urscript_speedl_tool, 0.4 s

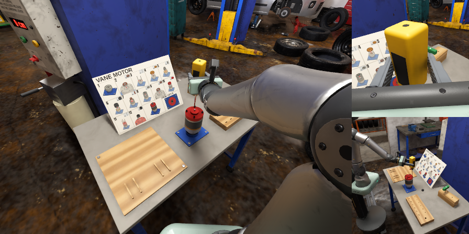R 88 335 567, -14 18 97, 99 1 14, 55. Base. Head 2 45. Camera 645, 0 71 71, 100 0 0

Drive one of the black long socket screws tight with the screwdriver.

speedl(in_tool([0.000, 0.000, 0.000, 0.00, 0.00, 0.00]), a=5)
rq_move(151)
set_base([0.000, 0.000, 0.000])
set_head([0.00, 0.00])
